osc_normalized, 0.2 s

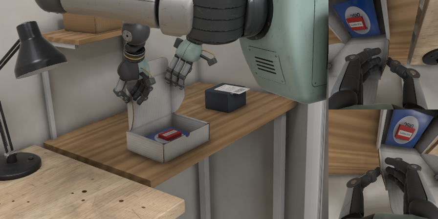R 677 5 181, 27 31 -91, -60 80 9, 7, tips 0 -12 141, 23 13 144, 0 13 144, -23 17 145. L 603 203 184, 41 -4 -91, -9 99 -9, 9, tips 0 14 142, 23 -14 145, 0 -13 144, -23 -16 146. Base. Camera -717 738 616, 85 -41 -32, -45 -89 -6

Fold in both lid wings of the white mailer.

[-0.027, 0.016, 0.007, 0.056, 0.052, -0.160, 0.84, 0.000, -0.026, 0.018, 0.000, 0.008, 0.005, 0.000, 0.007, 0.003, 0.000, 0.008, 0.006, -0.008, -0.030, 0.006, -0.076, 0.011, 0.161, 0.81, 0.000, 0.015, 0.004, 0.000, -0.011, 0.005, 0.000, -0.009, 0.005, 0.000, 0.000, 0.000, 0.000, 0.000, 0.000]
